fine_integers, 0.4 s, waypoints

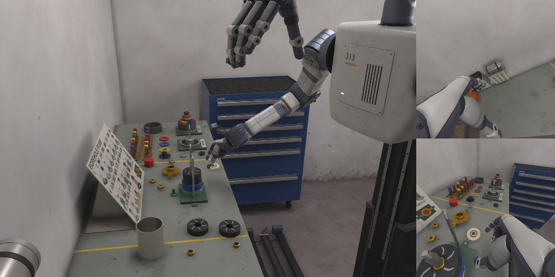R 312 -584 916, 49 -15 -86, -30 -95 0, 42, tips 15 8 124, 15 86 126, 6 43 74, -10 40 66, -21 39 60. L 530 191 1497, 0 0 -100, -100 0 0, 96, tips 15 12 123, 21 -106 124, 4 -106 125, -13 -107 122, -28 -104 102. Base. Camera 823 665 1589, -35 -85 -39, -92 38 -1
31187,-58442,91634,29179,-4482,8137,4190,1505,794,12440,1506,8628,12575,642,4339,7405,-1021,4041,6556,-2138,3906,5953,52959,19113,149672,22222,-22188,30,9600,1509,1201,12308,2108,-10565,12424,401,-10618,12530,-1252,-10691,12154,-2812,-10437,10222,0,0,0

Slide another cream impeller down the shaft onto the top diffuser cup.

23084,-71723,85825,28852,-6051,7340,4361,1503,663,12439,1506,8752,12575,644,4321,7450,-992,4041,6645,-2131,3886,6001,53045,19094,149622,22227,-22187,22,9600,1508,1201,12308,2108,-10565,12424,400,-10618,12530,-1252,-10691,12154,-2812,-10437,10222,-4,-6,1
